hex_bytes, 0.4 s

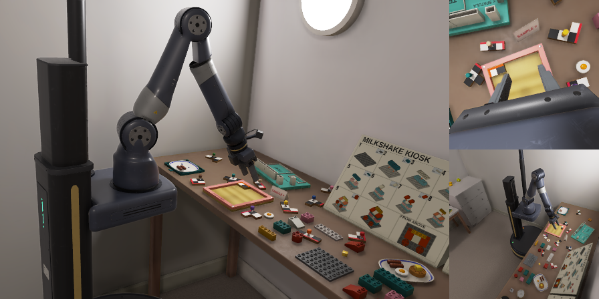R 133 515 1369, 42 88 24, 52 -1 -85, 56. Base. Camera 609, 2 30 95, 100 -8 0

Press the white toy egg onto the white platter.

726CAE83B7ED7ED80C7DE800800800
